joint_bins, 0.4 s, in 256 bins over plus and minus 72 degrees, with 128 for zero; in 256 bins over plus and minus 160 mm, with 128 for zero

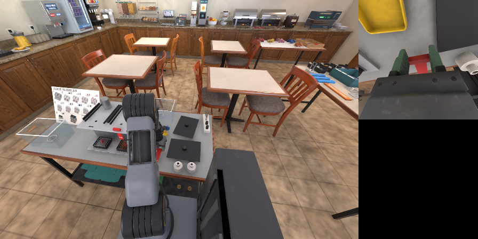R joints 78 42 112 -7 27 -156, 139 -410 796, -5 -1 -100, -99 10 5, 45. Torso joints 497. Base. Head -83 43. Camera -50 83 1530, 9 -73 -68, -99 -12 0

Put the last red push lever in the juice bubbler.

114 101 140 112 129 157 96 128 128 128 128 128 128
